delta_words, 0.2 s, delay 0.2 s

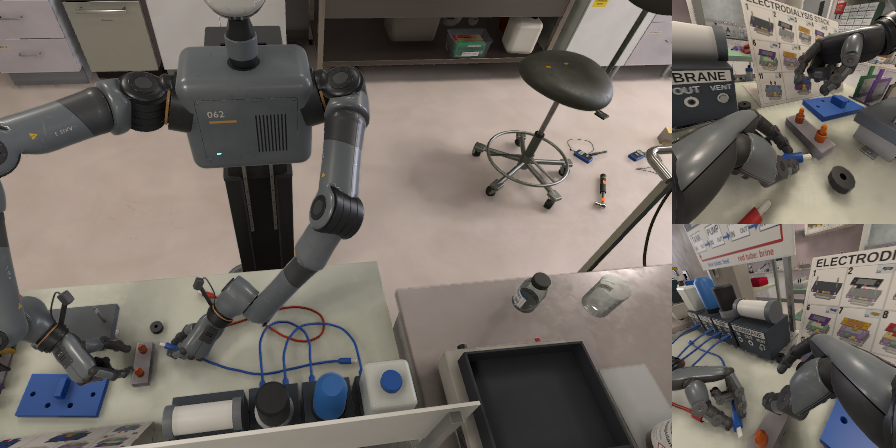R -420 984 369, 62 74 27, 39 1 -92, 19, tips 26 20 124, 26 72 125, 6 40 65, -13 38 59. L -338 1070 441, -68 73 10, 14 -1 99, 0, tips 24 -36 123, 25 -62 126, 6 -40 65, -13 -38 59. Base. Camera 1937, 5 78 62, 100 -6 0

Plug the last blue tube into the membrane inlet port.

R close 1t500500500i500500500m500500500r500500500 L right 14 up 32 near 16 tipaway 1 ccw 11t501488496i499509498m500500500r500500501 B500500500
